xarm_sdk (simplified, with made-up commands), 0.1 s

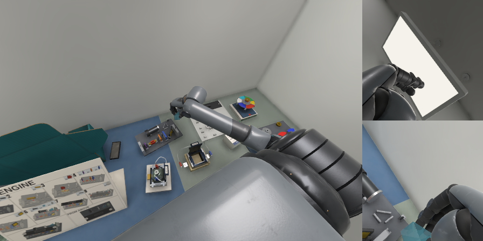R 531 -255 983, 0 -1 -100, 96 29 -1, 19, tips 16 28 123, 25 63 124, 6 65 124, -14 43 57. L 368 298 1714, 26 -60 76, -39 -78 -48, 96, tips 17 13 122, 29 -106 123, 6 -107 125, -18 -107 121. Base. Head -30 54. Camera 113 -37 1576, 51 -29 -81, -50 -87 0
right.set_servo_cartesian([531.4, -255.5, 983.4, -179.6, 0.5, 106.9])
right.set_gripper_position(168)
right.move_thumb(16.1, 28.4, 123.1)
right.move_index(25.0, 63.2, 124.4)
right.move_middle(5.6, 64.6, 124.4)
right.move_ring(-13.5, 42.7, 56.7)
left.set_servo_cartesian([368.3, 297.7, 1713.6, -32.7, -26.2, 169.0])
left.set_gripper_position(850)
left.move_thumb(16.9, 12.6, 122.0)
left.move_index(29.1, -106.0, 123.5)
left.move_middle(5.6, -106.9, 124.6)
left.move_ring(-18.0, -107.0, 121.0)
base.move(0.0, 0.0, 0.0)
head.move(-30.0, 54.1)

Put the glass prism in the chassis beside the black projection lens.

right.set_servo_cartesian([543.4, -228.9, 984.3, -179.6, 0.5, 116.4])
right.set_gripper_position(37)
right.move_thumb(19.1, 42.4, 119.1)
right.move_index(25.0, 56.7, 122.6)
right.move_middle(5.6, 57.6, 121.7)
right.move_ring(-13.5, 42.8, 56.7)
left.set_servo_cartesian([368.3, 298.0, 1713.5, -32.7, -26.1, 169.0])
